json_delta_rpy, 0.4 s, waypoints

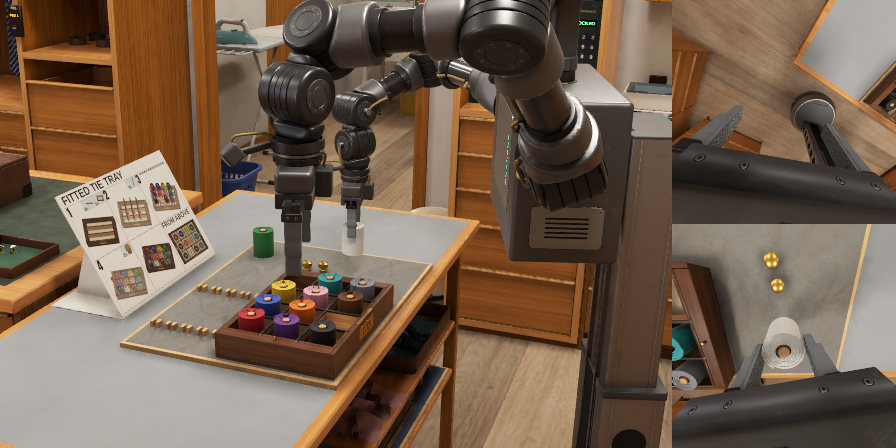R 416 -475 134, 1 0 -100, -10 -100 0, 54. L 449 472 445, 0 0 -100, 0 -100 0, 110. Base. Camera 328 1629 894, 6 -94 -34, -100 -6 0

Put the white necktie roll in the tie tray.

{"right": {"position": {"x": 8.3, "y": 167.1, "z": 27.3}, "rotation": {"roll": -0.1, "pitch": 0.3, "yaw": 0.1}, "grip": 0.40}, "left": {"position": {"x": 0.3, "y": 0.8, "z": -0.8}, "rotation": {"roll": -0.1, "pitch": 0.0, "yaw": 0.0}}}
